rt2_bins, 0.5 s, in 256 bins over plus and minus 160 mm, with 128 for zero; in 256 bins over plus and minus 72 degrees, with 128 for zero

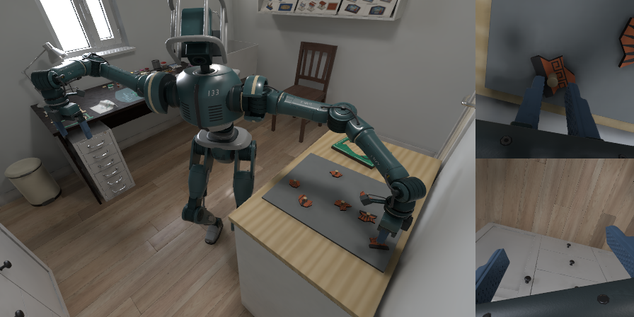R 347 -433 287, 0 0 -100, 0 100 0, 110. L 378 693 51, 1 0 -100, -91 42 -1, 25. Base. Camera 917 395 732, -75 -24 -61, -27 96 -5

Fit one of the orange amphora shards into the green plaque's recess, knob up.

0 128 128 128 128 128 128 0 130 127 107 128 128 128 198 128 128 128
